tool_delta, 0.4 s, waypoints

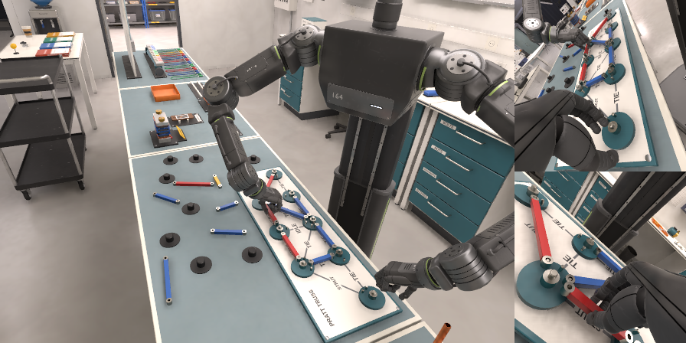R 59 699 823, 1 100 5, 92 -3 40, 7, tips 12 30 105, 19 50 107, 3 50 106, -9 34 56, -18 33 50. L 345 658 490, 0 100 0, 75 1 -66, 30, tips 13 -18 104, 20 -61 106, 5 -61 106, -8 -34 56, -18 -33 50. Base. Camera 737, 2 55 83, 100 -3 0

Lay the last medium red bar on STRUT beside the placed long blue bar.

R499500508500500500495t500501500i500501500m500499500l500500500 L500500500500500500501t500500500i500500500m500500500r500500500l500500500 B500500500
